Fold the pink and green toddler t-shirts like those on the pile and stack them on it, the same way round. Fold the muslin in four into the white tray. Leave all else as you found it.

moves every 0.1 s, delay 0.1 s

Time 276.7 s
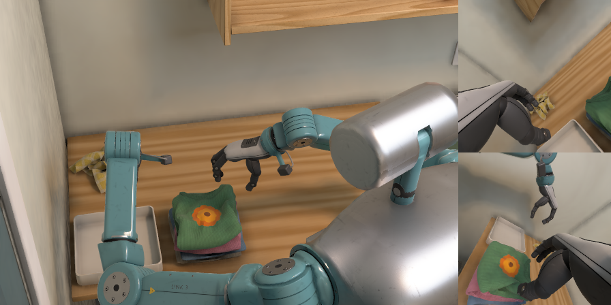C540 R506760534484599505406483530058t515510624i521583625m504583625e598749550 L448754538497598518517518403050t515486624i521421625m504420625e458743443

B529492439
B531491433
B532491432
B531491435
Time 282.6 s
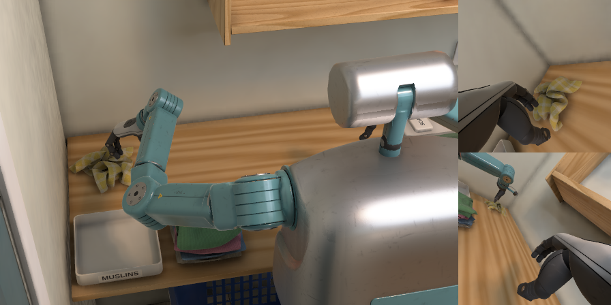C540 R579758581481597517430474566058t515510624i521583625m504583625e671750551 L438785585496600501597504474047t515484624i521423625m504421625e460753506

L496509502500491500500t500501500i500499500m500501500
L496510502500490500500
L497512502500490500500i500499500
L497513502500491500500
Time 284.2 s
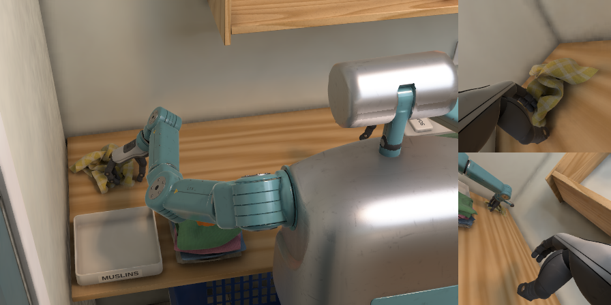C540 R579758581481597517430474566058t515510624i521583625m504583625e671750551 L434807587498600499600502507044t515482624i521424625m504423625e471757516

Lt500499500m500501500
Lt500496500i500504500m500504500
hold
Lt500496500i500504500m500504500
Lt500497500i500504500m500504500
Lt500497500m500504500
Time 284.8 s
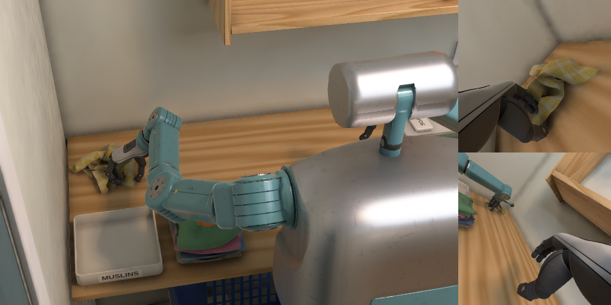C540 R579758581481597517430474566058t515510624i521583625m504583625e671750551 L434807587498600499600502507036t515478624i521427625m505428625e471757516

Lt500497500i500504500m500504500
Lt500497500i500504500m500504500
Lt500497500m500504500
Lt500496500i500504500m500504500
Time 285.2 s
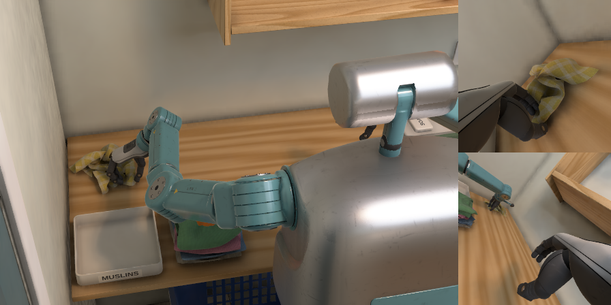C540 R579758581481597517430474566058t515510624i521583625m504583625e671750551 L434807587498600499600502507028t515475624i521431625m505433625e471757516

Lm500504500
Lt500496500i500504500m500504500
Lt500496500i500504500m499504500
Lt500496500i500504500m499504500
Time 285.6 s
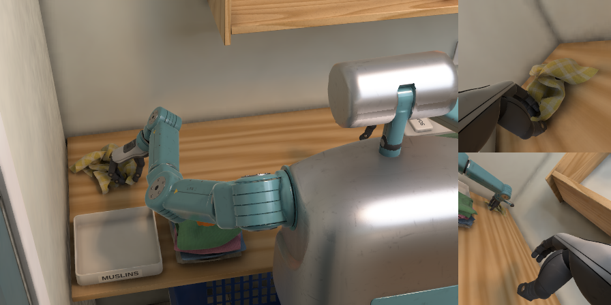C540 R579758581481597517430474566058t515510624i521583625m504583625e671750551 L434807587498600499600502507019t515471624i521435625m505438625e471757516

Lt500496500i500504500m500504500
Lt500496500i500504500m500505500
Lt500496500i500504500m500505500
Lt500496500i500505500m500505500
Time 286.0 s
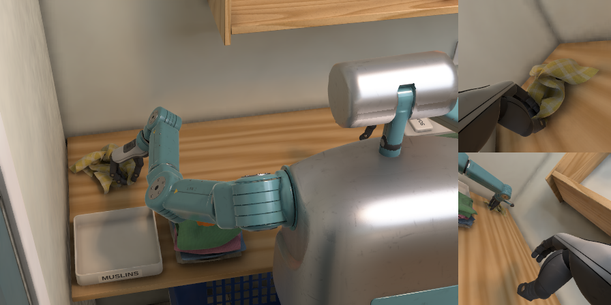C540 R579758581481597517430474566058t515510624i521583625m504583625e671750551 L434807587498600499600502507010t516466624i521439625m504443625e471757516

Lt499496500i500505500m500505500
Lt499495500i500505500m500505500
Lt500495500i500506500m500505500
Lt500494500i500506500m500506500
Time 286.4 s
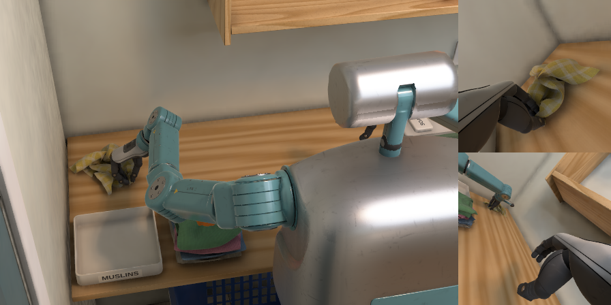C540 R579758581481597517430474566058t515510624i521583625m504583625e671750551 L434807587498600499600502507002t515463625i521444626m504448626e471757516

Lt500492499i500507499
Lt500497499i500508498m501503499
L501503499500500500500t501484495i499510496m501507496
Lt503471488i498518492m501511493
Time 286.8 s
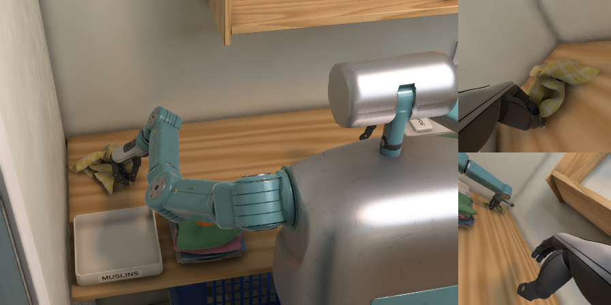C540 R579758581481597517430474566058t515510624i521583625m504583625e671750551 L434807587498600499600502507000t515464626i521448626m504450627e471757516

Lt504460480i497524487m501515491
L500502500i496524488
Lm503515492
hold
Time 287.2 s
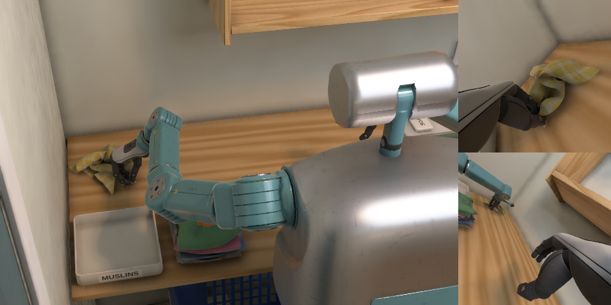C540 R579758581481597517430474566058t515510624i521583625m504583625e671750551 L435807587498600500600502507000t517462626i523448626m505450627e471757515

hold
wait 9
L500497500
L500491500500501500500
L501482500500502501500
